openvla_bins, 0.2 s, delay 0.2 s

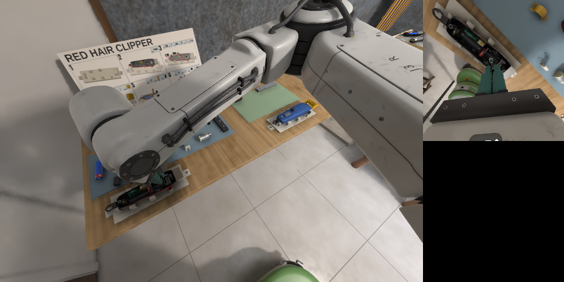R -148 99 388, 0 58 81, 14 -81 58, 7. Base. Head -28 54. Camera 1299, 0 -58 -81

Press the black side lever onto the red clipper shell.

133 138 136 128 107 100 0 128 128 128 128 128
